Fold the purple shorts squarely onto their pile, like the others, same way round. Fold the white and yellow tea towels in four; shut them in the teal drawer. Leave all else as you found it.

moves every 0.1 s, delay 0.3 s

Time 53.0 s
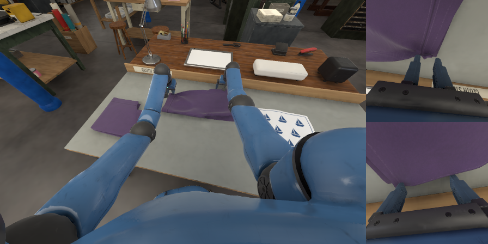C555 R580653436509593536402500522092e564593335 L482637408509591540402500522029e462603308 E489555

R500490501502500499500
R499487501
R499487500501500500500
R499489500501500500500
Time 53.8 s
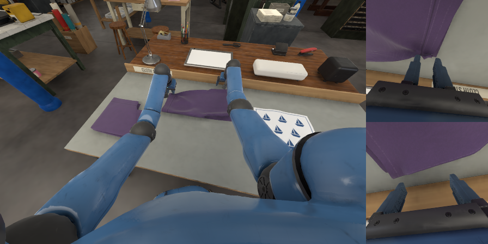C555 R580646438510590542402500522092e564597334 L482637408509591540402500522029e462603308 E489555

hold
L500501500
L499502500500500500497
L498504500500500500497
L497506500
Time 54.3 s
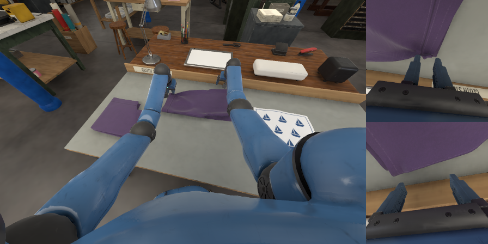C555 R580645438510590542402500522092e563597334 L482637408509591540402500522029e462603308 E489555

L497508501
L497509501500500500494
L497510502
L498510503500500500496
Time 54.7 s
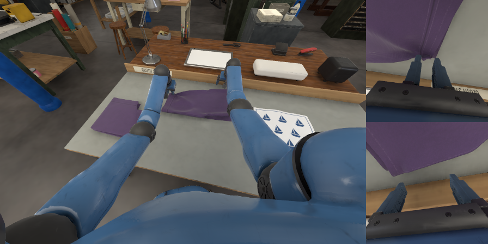C555 R580645438510590542402500522092e564597334 L481639408509591540402500522026e462604308 E489555

L498509503
L498509503500500500497
L499509504
L500508505
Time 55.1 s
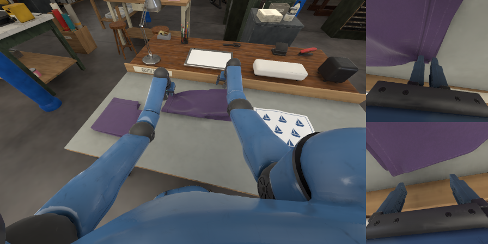C555 R580645438510590542402500522092e564597334 L480644409509591540402500522016e461604308 E489555

L500508505
L500509505
L501508506501500500500
L501506508
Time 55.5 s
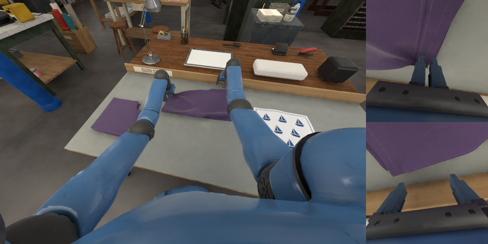C555 R580645438510590542402500522092e564597334 L480648411509591540402500522013e461602309 E489555

L501504508502500500500
L501501507503500499497
L502500506504500499500
L502500507504500499500
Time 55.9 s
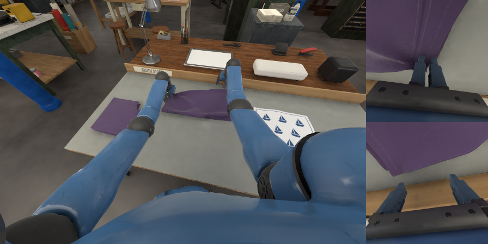C555 R580645438510590542402500522092e564597334 L480652414509591541402500522013e461598312 E489555

L502500507504500499496
L501499507504500499500
L501500506504500499504
L501499507504500499500
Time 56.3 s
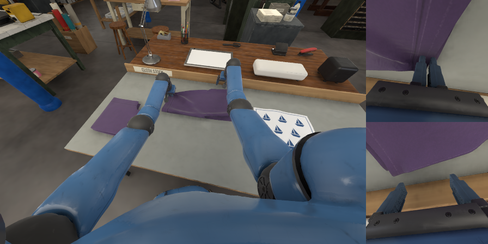C555 R580645438510590542402500522092e564597334 L481652418510589545402500522010e461597312 E489555

L501500507504500500500
L501499507504500500500
L502499507504500499500
L501499507504500499500
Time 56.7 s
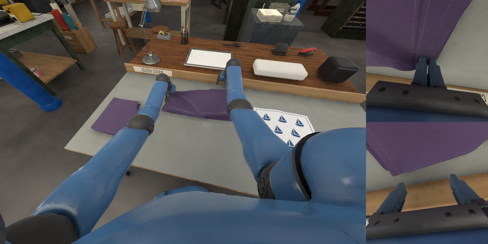C555 R580645438510590542402500522092e564597334 L481652421512586551402500522008e461596312 E489555

L501500508504500499500
L501500508504500499500
L501499508504500499500
L501499507504500499500
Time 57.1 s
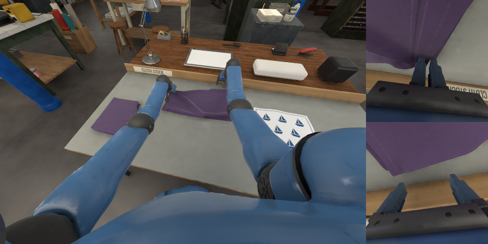C555 R580645438510590542402500522092e563597334 L482652424512582556402500522012e461595313 E489555

L501499506504500499500
L501500506504500499500
L501499505504500499500
L500498502503500499500
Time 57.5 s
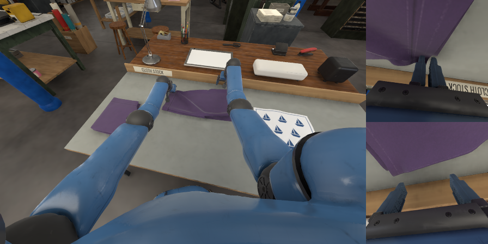C555 R580645438510590542402500522092e564597334 L482652427513579560402500522012e461592314 E489555

L500498500501500500500
L500496500499500501500
L501493500498500501500
L501490499498500500500
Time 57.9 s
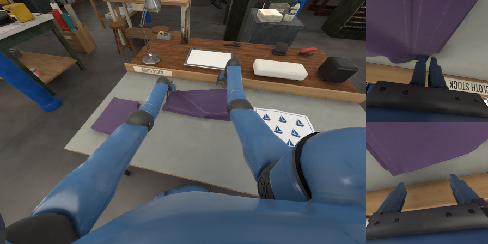C555 R580645438510590542402500522092e563597334 L482652429515575564402500522012e461593314 E489555

L500488498498500500500
L500488497498500501500
L500488497498500501500
L500490498498500500500
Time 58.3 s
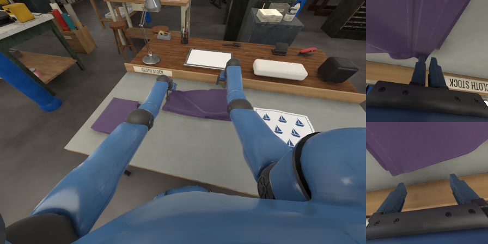C555 R580645438510590542402500522092e563597334 L483649429514577563402500522012e461591314 E489555

L500493499
L500495499
hold
hold
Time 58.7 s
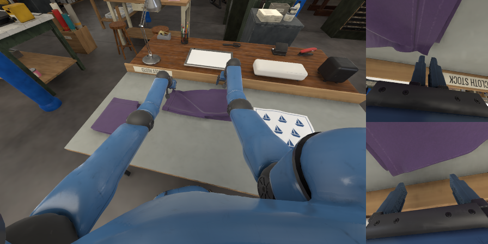C555 R580645438510590542402500522092e564597334 L483644428513579560402500522012e461592314 E489555

hold
L500500497499500500500
L500500493498500501503
L500500488497500501500
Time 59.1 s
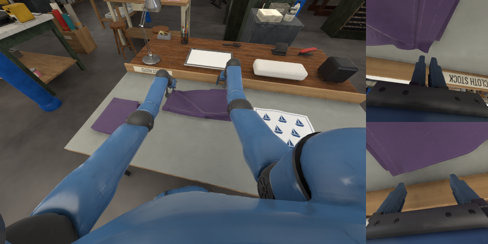C555 R580645438510590542402500522092e564597334 L483643428514579560402500522012e461593314 E489555

L500501484495500501506
L500502482494500501500
L500502481493500502504
L499503481492500502500
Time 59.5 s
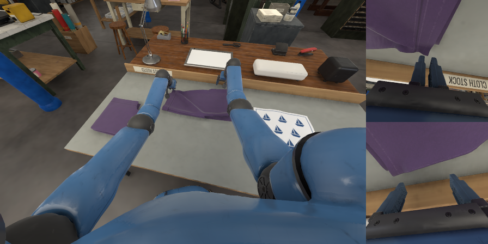C555 R580645438510590542402500522092e564597334 L483643424513581557402500522018e461596312 E489555

L499504484492500502500
L499506486492500502500
L499507488493500501500
L499511491494500501500
